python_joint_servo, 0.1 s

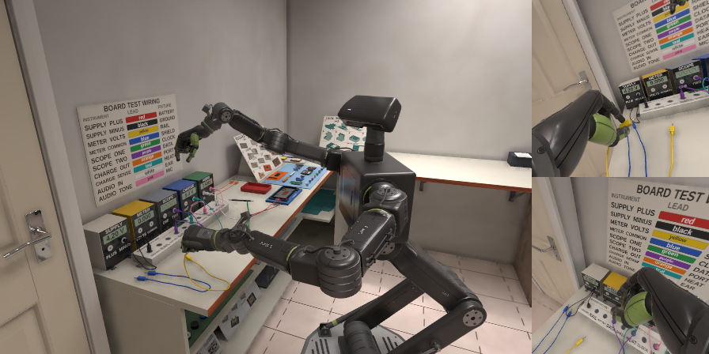R joints 102 22 -64 60 66 -75 61, 684 -107 345, 21 46 -86, 96 -28 9, 12, tips 14 28 124, 15 67 126, 6 44 74, -10 40 66, -21 39 60. L joints 82 56 -89 101 26 -22 81, 625 164 132, 46 -45 -76, -82 11 -56, 1, tips 16 -35 124, 16 -58 125, 7 -45 64, -10 -43 57, -22 -42 51. Torso joints 294. Base. Camera 388 1082 665, 0 -95 -32, -100 1 -2
right.servo_j([1.785, 0.389, -1.122, 1.054, 1.147, -1.305, 1.073])
right.gripper.move(0.012)
right.move_thumb(0.014, 0.028, 0.124)
right.move_index(0.015, 0.067, 0.126)
right.move_middle(0.006, 0.044, 0.074)
right.move_ring(-0.010, 0.040, 0.066)
right.move_little(-0.021, 0.039, 0.060)
left.servo_j([1.424, 0.971, -1.546, 1.762, 0.456, -0.384, 1.408])
left.gripper.move(0.001)
left.move_thumb(0.016, -0.035, 0.124)
left.move_index(0.016, -0.058, 0.125)
left.move_middle(0.007, -0.045, 0.064)
left.move_ring(-0.010, -0.043, 0.057)
left.move_little(-0.022, -0.042, 0.051)
torso.move(0.294)
base.move(0.000, 0.000, 0.000)

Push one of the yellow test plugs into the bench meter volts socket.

right.servo_j([1.786, 0.387, -1.123, 1.052, 1.147, -1.306, 1.073])
right.move_index(0.016, 0.067, 0.126)
right.move_ring(-0.010, 0.040, 0.065)
left.servo_j([1.424, 0.972, -1.547, 1.761, 0.456, -0.382, 1.408])
left.gripper.move(0.000)
left.move_thumb(0.018, -0.042, 0.122)
left.move_index(0.017, -0.051, 0.123)
left.move_middle(0.007, -0.045, 0.063)
base.move(0.003, 0.051, -0.067)
